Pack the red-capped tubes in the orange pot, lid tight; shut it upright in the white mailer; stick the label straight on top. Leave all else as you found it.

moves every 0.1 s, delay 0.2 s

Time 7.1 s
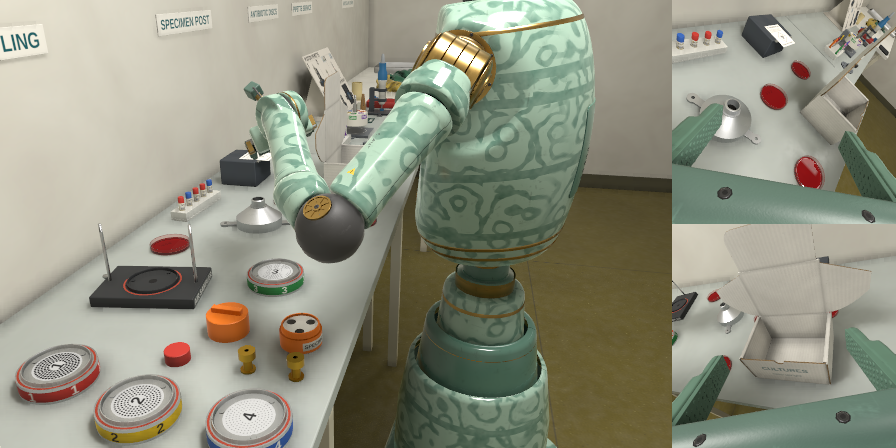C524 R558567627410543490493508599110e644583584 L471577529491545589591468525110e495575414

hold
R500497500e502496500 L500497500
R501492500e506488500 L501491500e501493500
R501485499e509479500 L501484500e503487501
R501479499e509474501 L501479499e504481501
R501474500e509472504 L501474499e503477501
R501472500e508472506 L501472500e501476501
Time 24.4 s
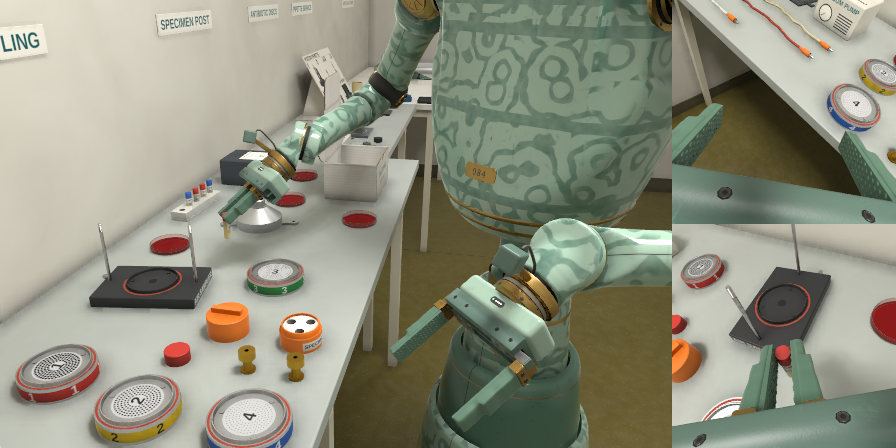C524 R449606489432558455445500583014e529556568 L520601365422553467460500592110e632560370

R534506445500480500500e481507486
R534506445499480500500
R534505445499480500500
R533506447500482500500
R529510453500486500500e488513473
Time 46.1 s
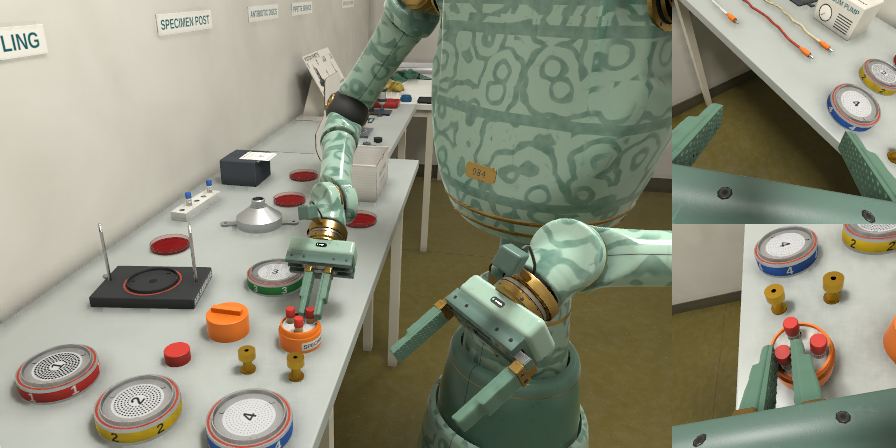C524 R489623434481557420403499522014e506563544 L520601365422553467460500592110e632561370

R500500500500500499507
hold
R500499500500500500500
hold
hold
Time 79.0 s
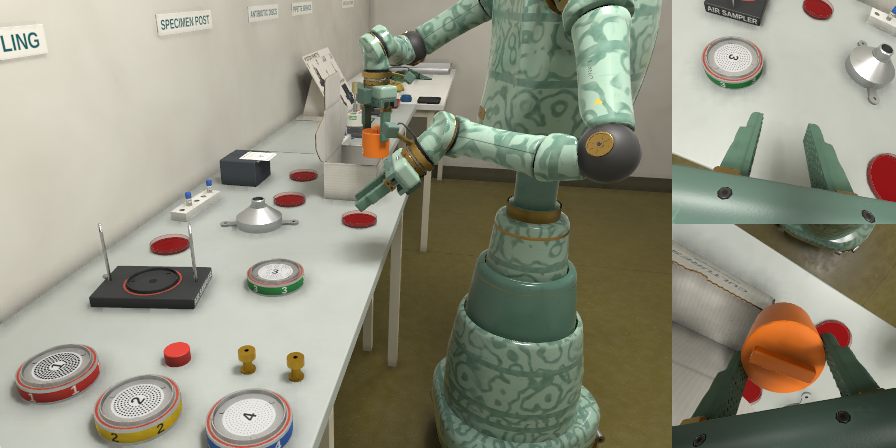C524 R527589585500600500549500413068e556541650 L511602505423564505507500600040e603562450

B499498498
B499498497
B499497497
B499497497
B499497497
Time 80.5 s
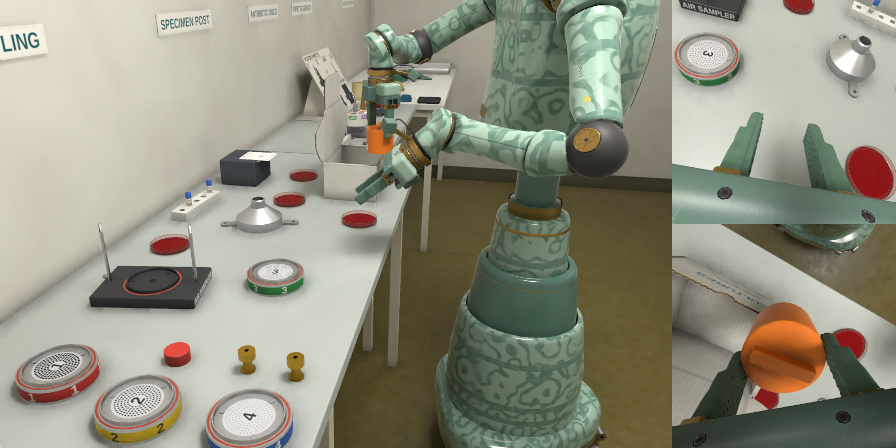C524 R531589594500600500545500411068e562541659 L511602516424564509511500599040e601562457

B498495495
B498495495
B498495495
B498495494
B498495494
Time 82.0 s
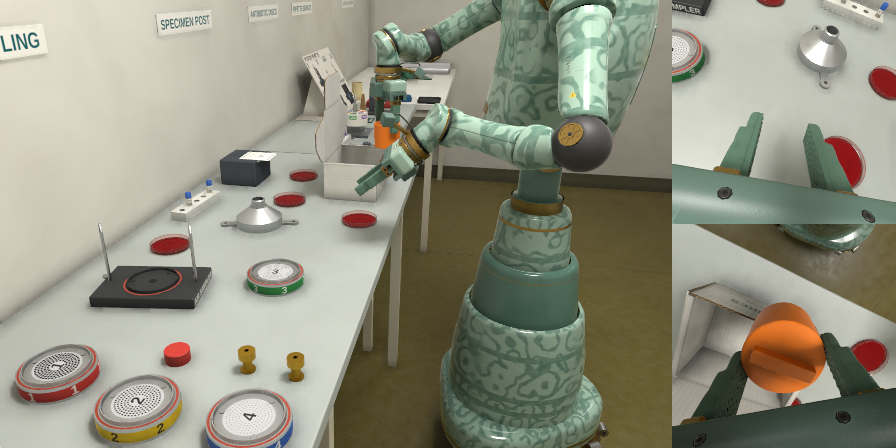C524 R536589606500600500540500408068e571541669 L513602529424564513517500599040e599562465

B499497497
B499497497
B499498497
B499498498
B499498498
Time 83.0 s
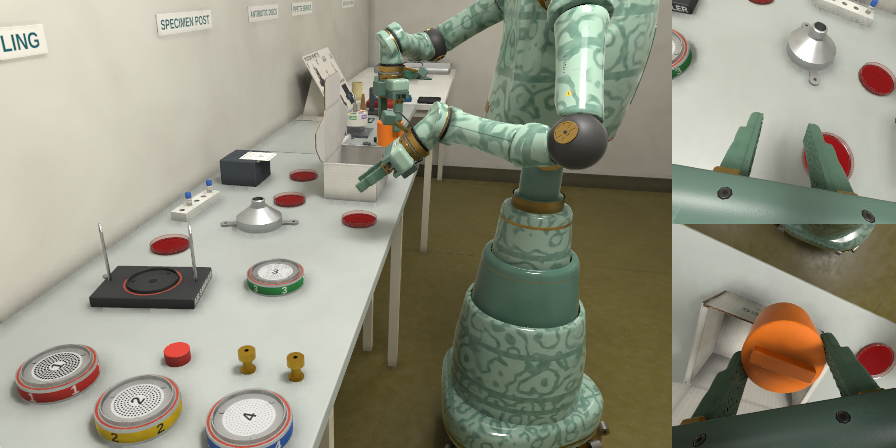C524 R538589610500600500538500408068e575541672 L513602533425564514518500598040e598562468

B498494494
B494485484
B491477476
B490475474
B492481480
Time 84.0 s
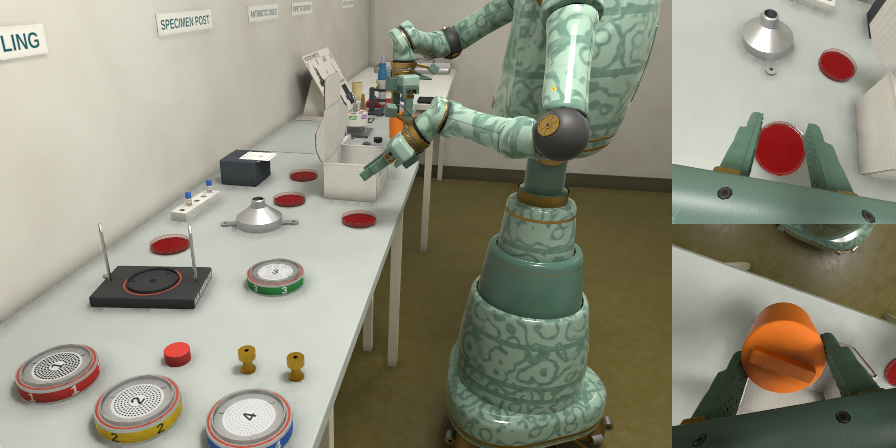C524 R548589626500600500531500405068e589541686 L517602552426564520526500597040e597562481

hold
hold
hold
hold
hold
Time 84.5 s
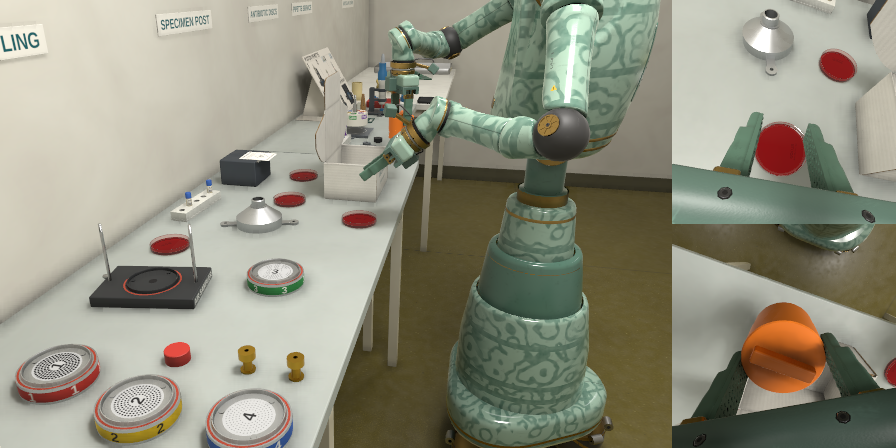C524 R548589627500600500531500405068e589541686 L517602552426564520526500597040e596562481

R477502490500516500500 L495495504506489490500
R453505479500532500500 L490490507513478481500
R443506475499538500500 L488488510515474477500
R447506476499536501500 L489488510515474476500
R469503485500522501500 L491486511515474476500
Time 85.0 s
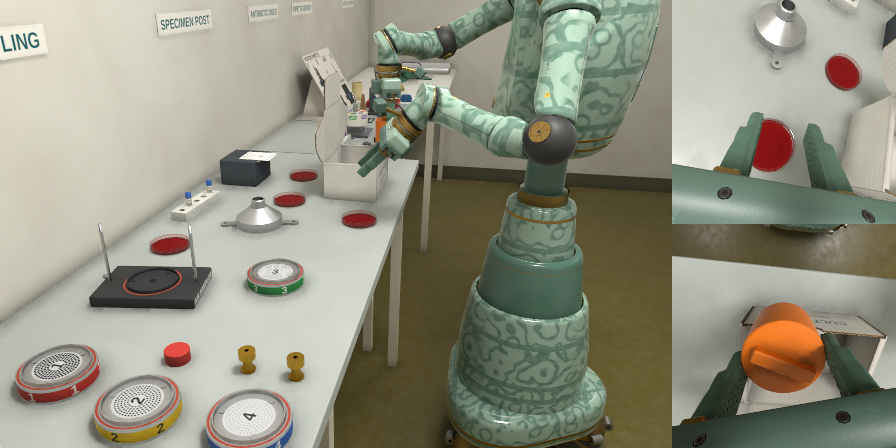C524 R532592620501600500494500400068e580539673 L513599555438577512498482598040e593568493

L492486512515474477500
L492486513514474477500e478505562
L492486513514474476500e477498563
L491485513514475476500e475491561
R500499499 L491485513514475477500e475485557
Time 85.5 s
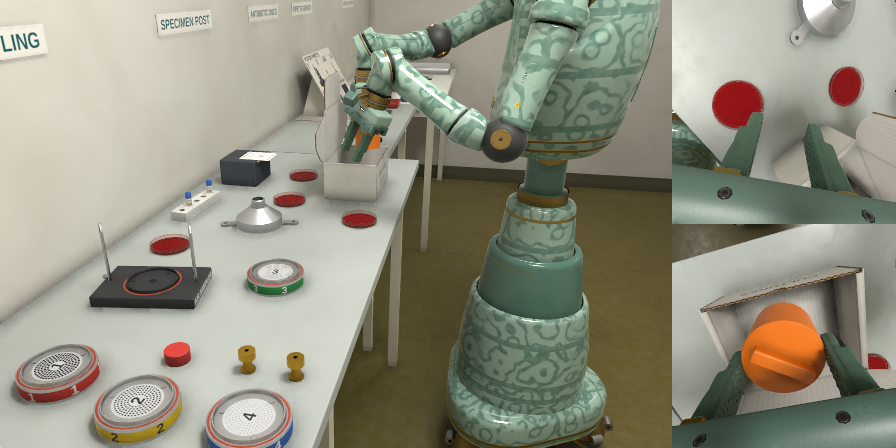C524 R524593616500600500475500403068e576538666 L508591561471595514442470576040e581573525

L491485514514474477500e474480549
L490484515514474477500e469479516
L489482514514474477500e464481477
L490483511513476479500e467483460
L495489505508485486500e481489472
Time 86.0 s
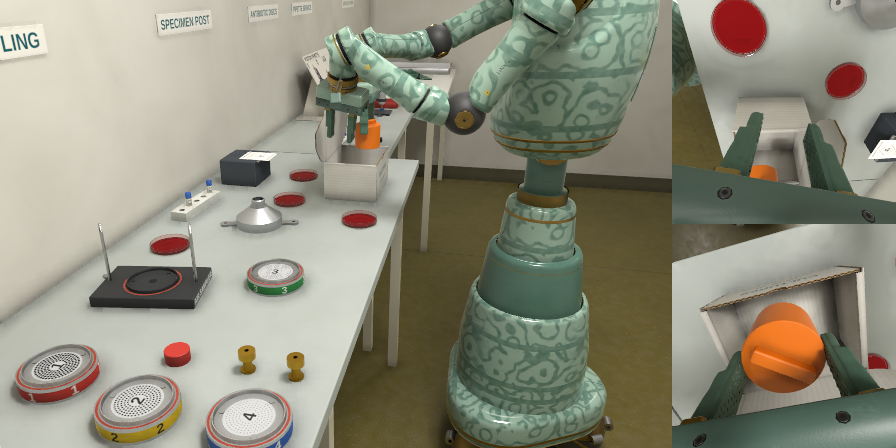C524 R524592616500600500475500403068e576538666 L503584569499595532408487536040e569565543

L499496501503494495500e494496489
Le500500497
hold
hold
hold
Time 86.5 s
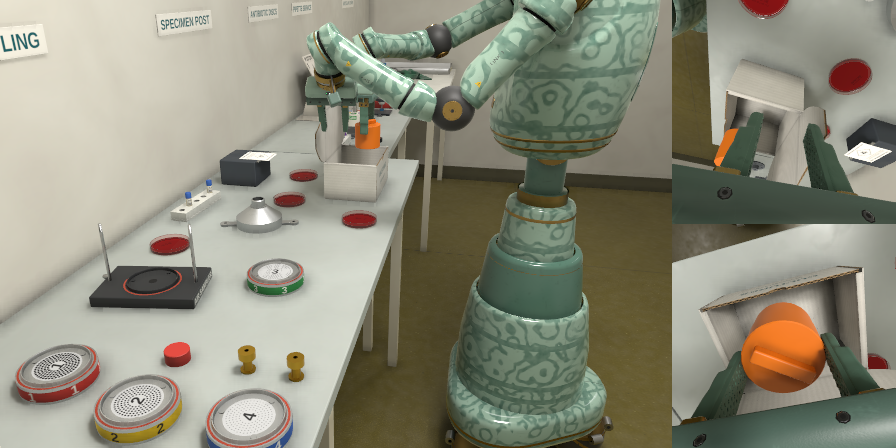C524 R524592616500600500475500403068e576538666 L500580572507591542401500517040e560560532

hold
hold
hold
R487512503500501500500
R477527505
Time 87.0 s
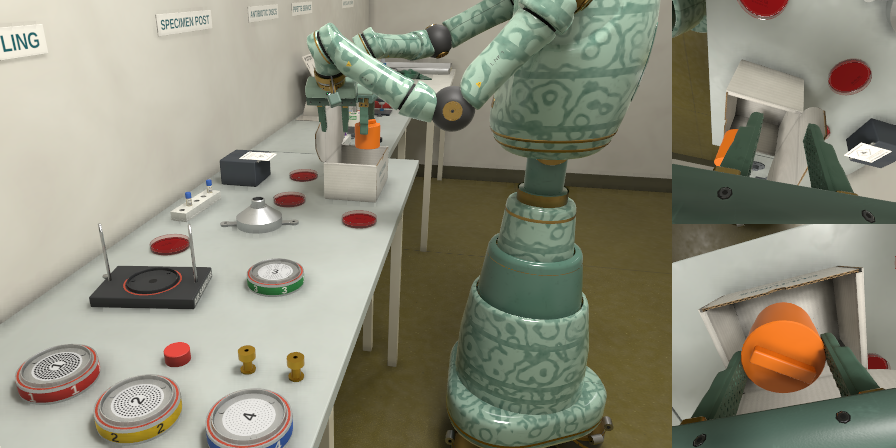C524 R524592616500600500475500403068e576538666 L500580571507591542401500517040e560560532

R482538504500501501500
R491544502
R497545501
R500543501
R501532501
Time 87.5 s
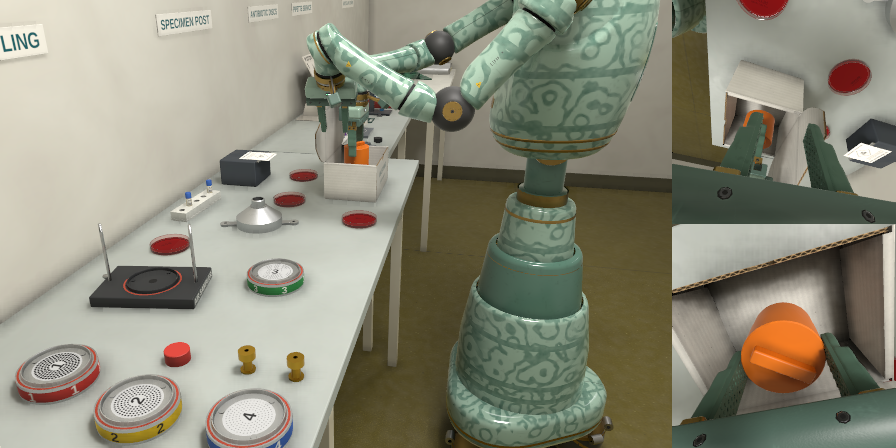C524 R516613618500600500473500404068e576543655 L500580571507591542401500517040e560560532

R500519500
R501508500
hold
R500499501
hold
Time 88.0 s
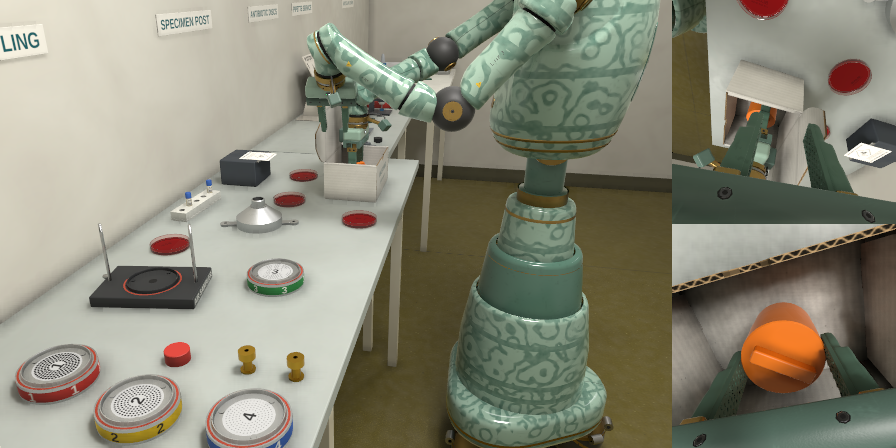C524 R517622618500600500473500404068e577545650 L500580571507591542401500517040e560560532

hold
R501499500500500500516
hold
R500500500
hold
hold
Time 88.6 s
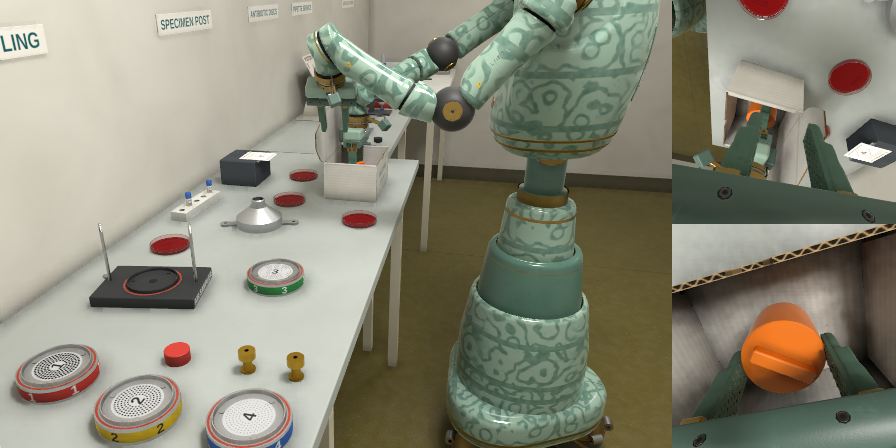C524 R517622618500600500473500404068e577545650 L500580571507591542401500517040e560560532

hold
R501499500
hold
R501496500
R502476499
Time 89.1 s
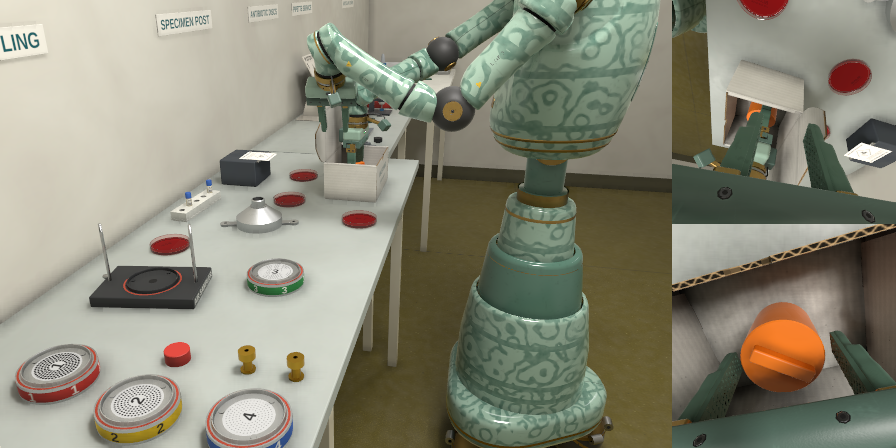C524 R516622618500600500473500404084e577545650 L500580571507591542401500517040e560560532

R504455499
R507446502500499500500
R510447507500496500500
R514457519499482503500
R519469531499468507500
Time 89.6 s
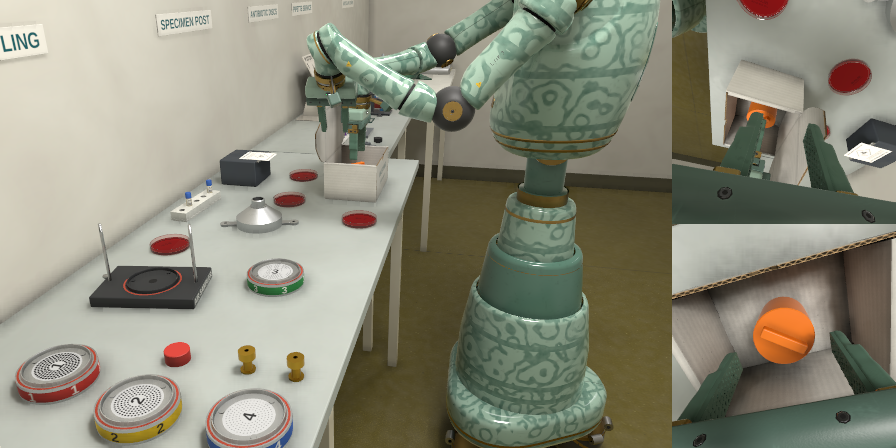C524 R518607618499600500474500403084e577543659 L500580571507591542401500517040e560560532

R522475539500462508500
R523478542500460508493
R518481543498460509500
R511483544496461510476
R503485546493462510500
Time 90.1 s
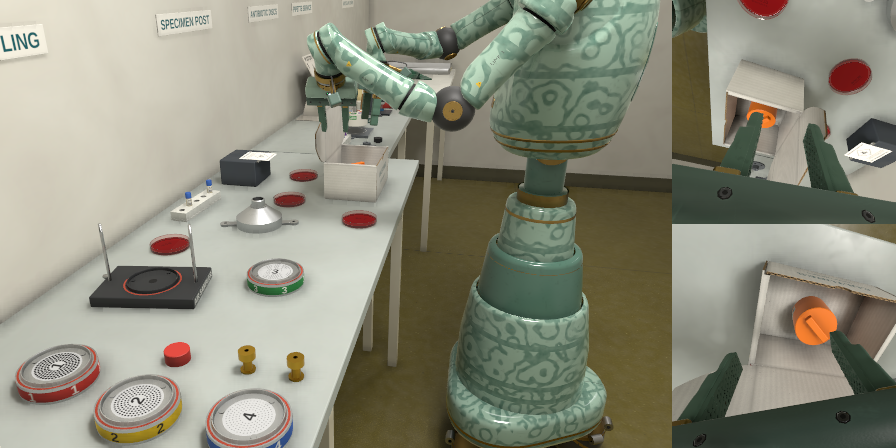C524 R528589634488599495528499404082e588541685 L501580571507591542401500517040e560560532

R497487547491462509482
R494488547490462509500
R494489544491465510500
R497493527494478507500
hold
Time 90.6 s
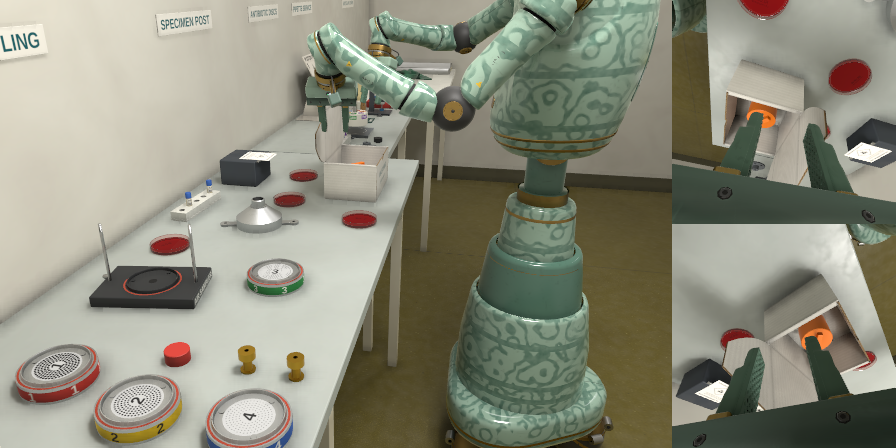C524 R529581659483593468585497447040e605538702 L501580571507591542401500517040e560560532

hold
R500500499501500500500
hold
hold
L500499500e496498484
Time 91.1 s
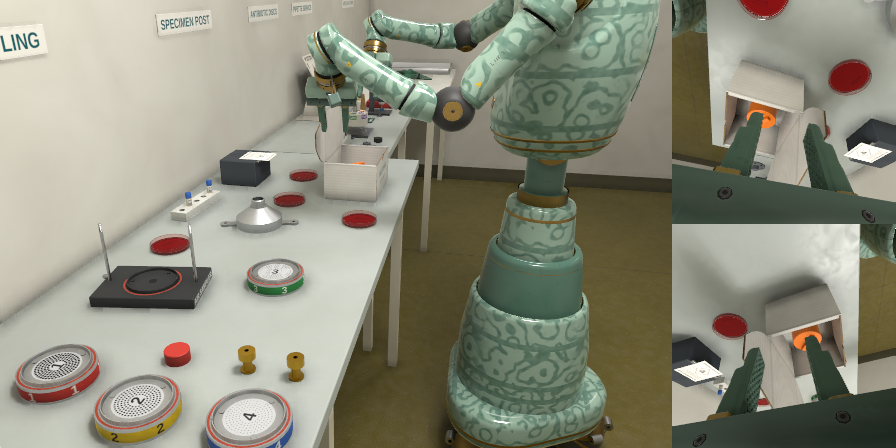C524 R528580666485590460594500465040e606537703 L501580571507591542401500517040e560560532

Le492494468
L500499499e490490462
Le489486463
Le489483465
L500499500e489480467
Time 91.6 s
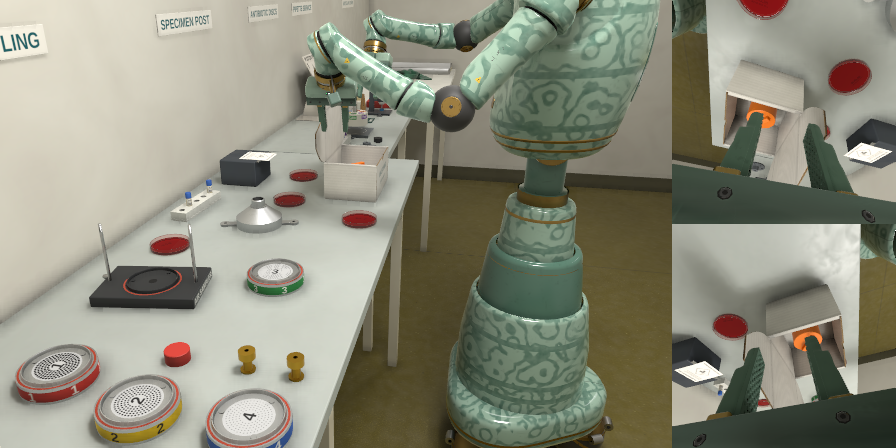C524 R527580666485591460594500465040e606538703 L500580571507591541401500517040e556556517

Le488477469
Le488474472
L500498500e489472475
Le489471479
L501499500e489471482
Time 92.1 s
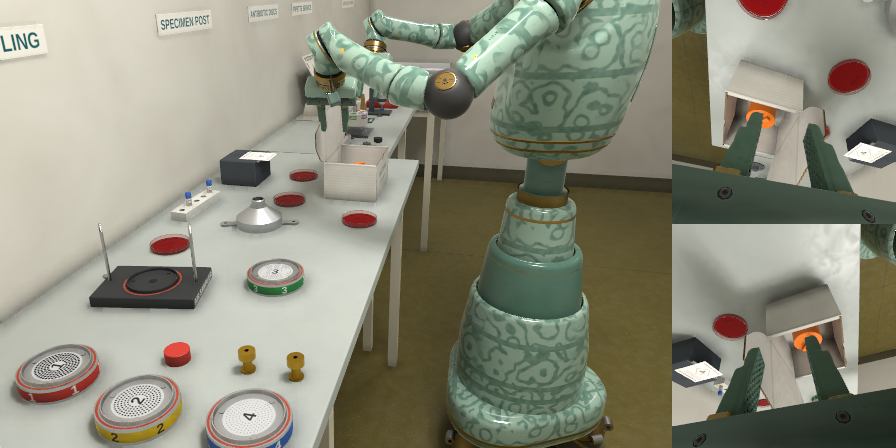C524 R527580666485591460594500465040e606537703 L500580571507591541401500517040e550543502

Le490472485
hold
L500499499e498492496
hold
hold
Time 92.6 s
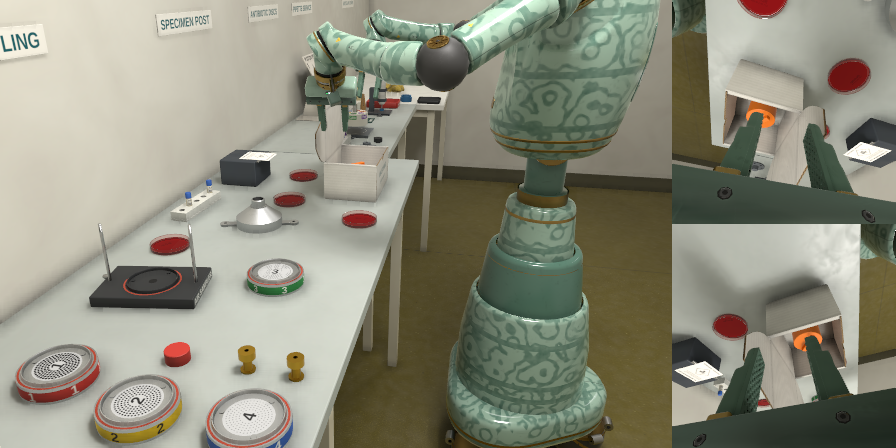C524 R527580666485591460594500465040e606538703 L500580571507591542401500517040e546533496

hold
R483497499489496504495 L486496507512503498494
R467496499478493507500 L474493514523506496500
R464502494477493507500 L474500519523506495497
R471509487483495506500 L482508522518505496500
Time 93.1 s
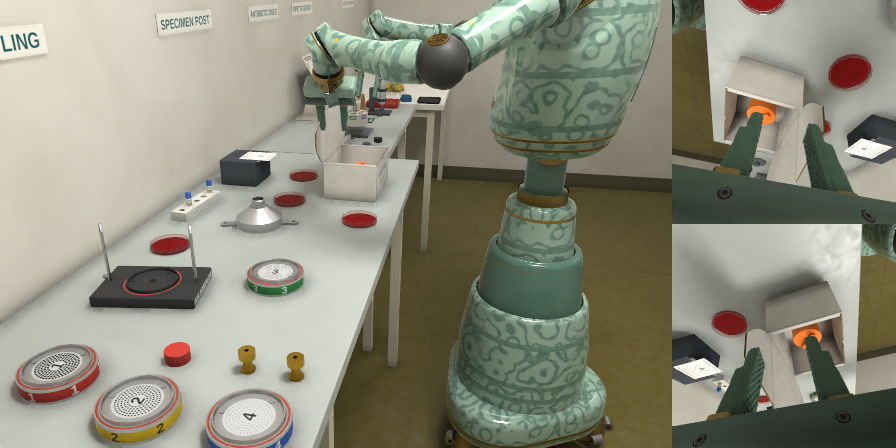C524 R523579666484585450595500468040e601539699 L497579573511585552402500520034e545534499

R481518479491498504495 L495517526511502498500
R490524475497500502500 L504523527
R495519481 L506518519
R498509490500500501495 L503509509500500501495
R499503497 L501503503
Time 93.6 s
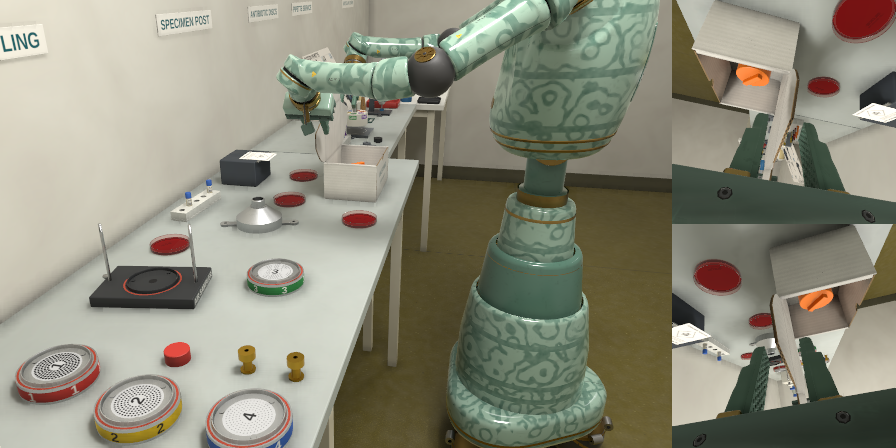C524 R511586658482571431597499475030e593543689 L491585585518570569403500526031e544539512

R500500499500500500495 L501501501500500500495
hold
R501499500500500500495 L500499500499500500495
hold
R500500500500500500495 L500499500500500500495
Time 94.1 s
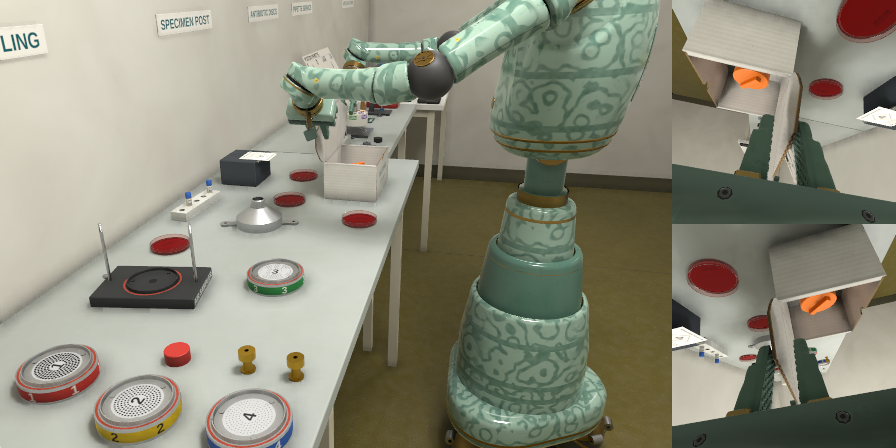C524 R511589655482571431597500475015e592544687 L492588587518571568403500526015e544540514

hold
R500499499500500500497 L501500499500500500497
hold
R501499500500500500497 L501499500500500500497
L500499500
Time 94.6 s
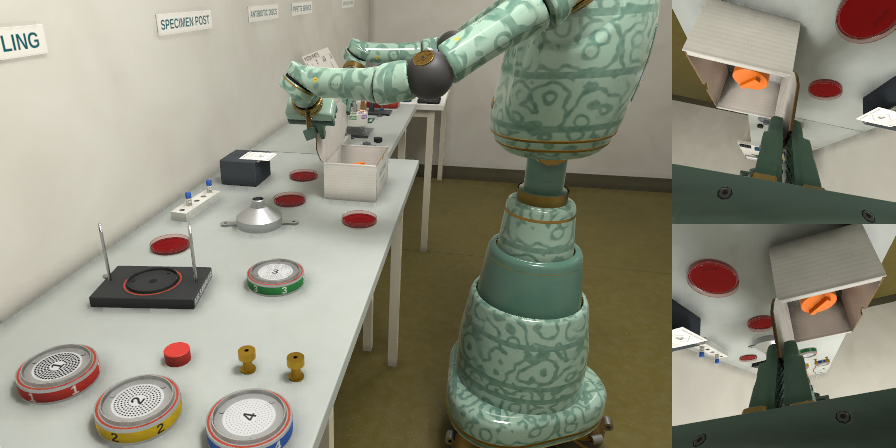C524 R511589655482570431597500475003e592544687 L492588587518571568403500526005e544540514

R501500500500501500500 L500499500500499500500
R503500499500507500500 L503499499500493500500
R507500498501514500500 L507500498500486500500
R511500497501521500504 L511500498500479500504
R512500496500525500500 L513500498500475500500
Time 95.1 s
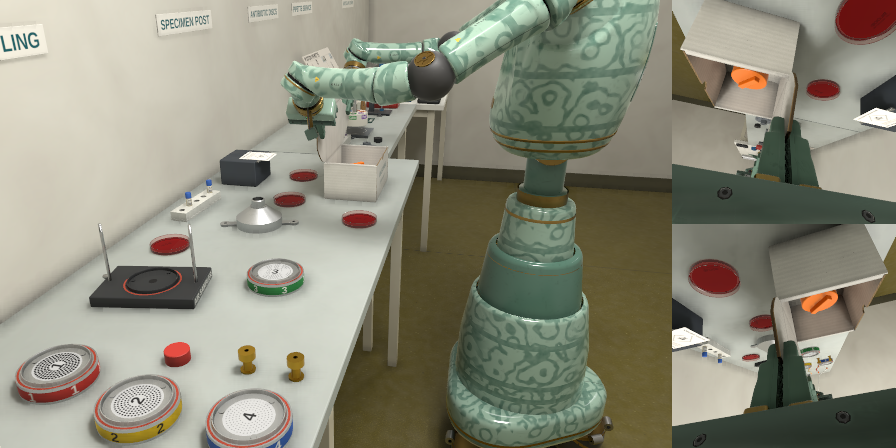C524 R511589655477571433595500468002e598547690 L492588587513571569402500518002e547542508

R512500494500528500500e538516510 L514500499500472500500
R511500493500529499500e534515505 L514500501500471499500
R511501491500529499500e527514499 L514500503500471499500
R509501490500529500500e522516492 L513500504500470499500
R508501488500529499500e515521482 L512501506500471499500e518524508
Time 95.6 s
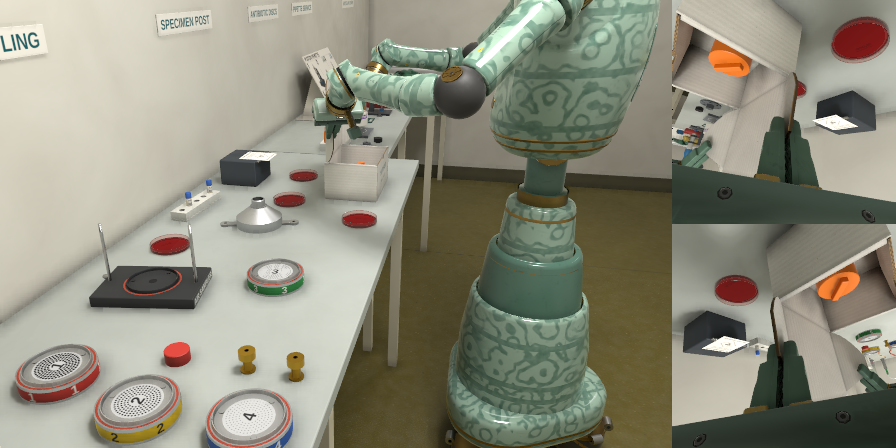C524 R517589651450571450571500430002e614554695 L499588587482571568403500474002e555546495

R506501487499529499504e509525471 L511501508500471499500
R504502487499529499500 L510501509501470500500
R503502487500529499500 L508501510501471500500
R501503487500528499500 L506501511501472499500
R500503488499527499500 L505501511500473499500
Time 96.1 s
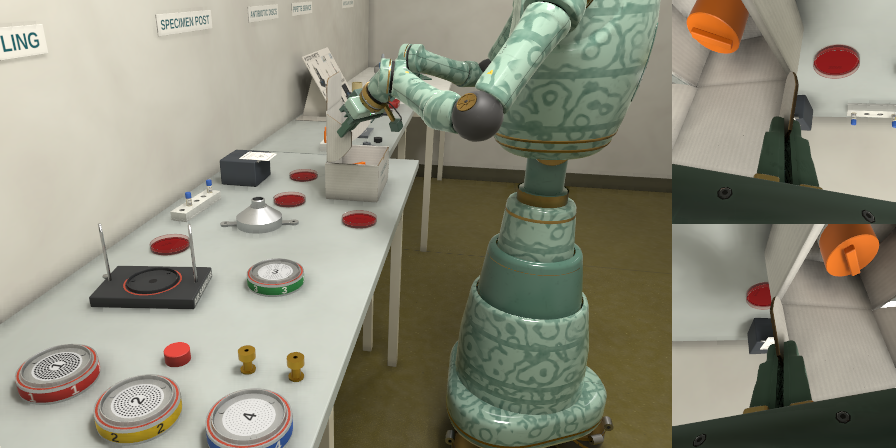C524 R521588645431571484522500403003e622566682 L506588591447571547433499426003e565559501

R499503489499523499500 L504501510500476499500
R499503492500519500500 L503502508501481500500
R501505494501513503500 L504503504501488503500
R505507496502507507500 L506505501502493507500
R509510498503503512500 L509509498503496512500e509504486
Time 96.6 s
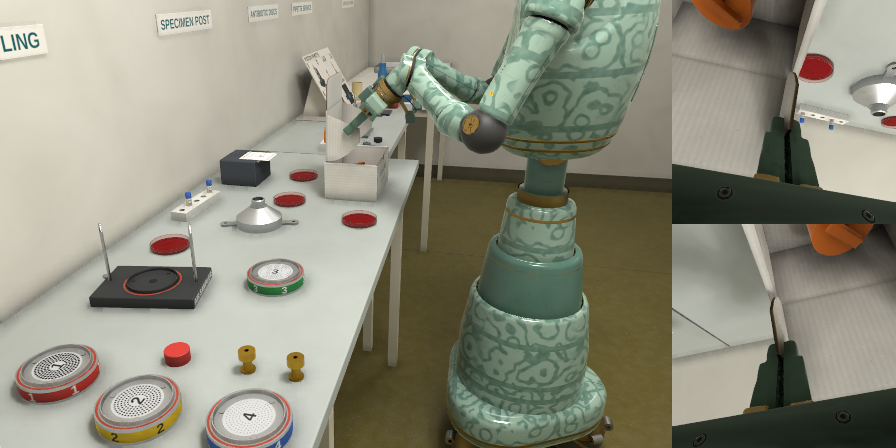C524 R521588638430569519473500404002e621575655 L509588597430569518475500403002e576571525

R512513499505502516500 L511512496504498517500
R513515499506501519500 L512514495505499520500
R512517499506501520500e524500512 L512516495505499521500
R512518499506501521500e519500507 L511517495505499522500
R511519499506501521500e514501500 L510518496505499521500
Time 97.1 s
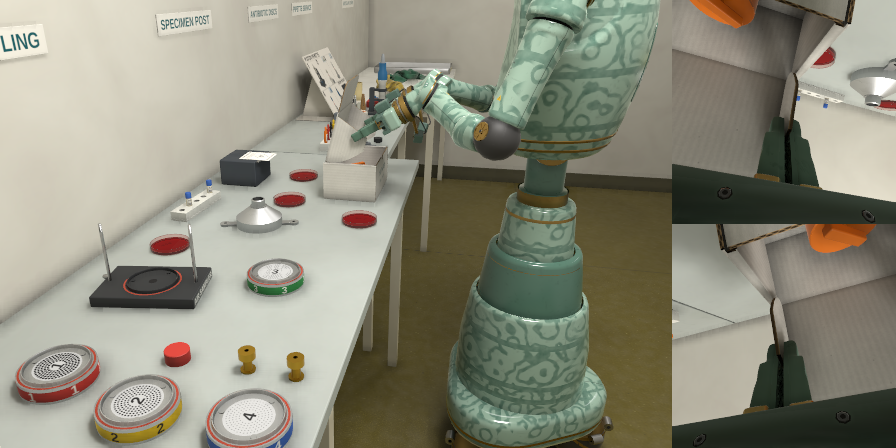C524 R526593636414544526470498405002e634576662 L514593596412544519479502402002e583573516

R508518499506501518500 L508517496505499519500
R506516500505501514500 L506515497504500515500
R504510501503500508500 L503509498502501509500
R502505502 L501504498500501503500
R501502502501500499500
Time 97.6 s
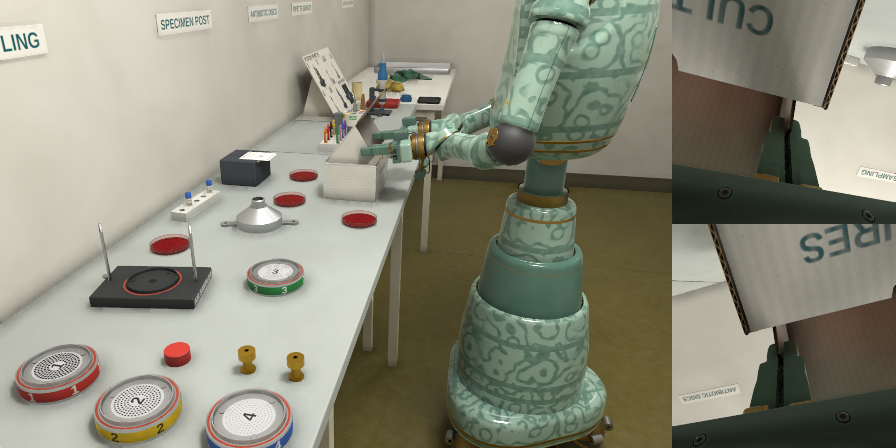C524 R530601635405509528471497404002e638576661 L519601595403510523478503403002e587574516

hold
hold
R500502501499501500516
hold
hold
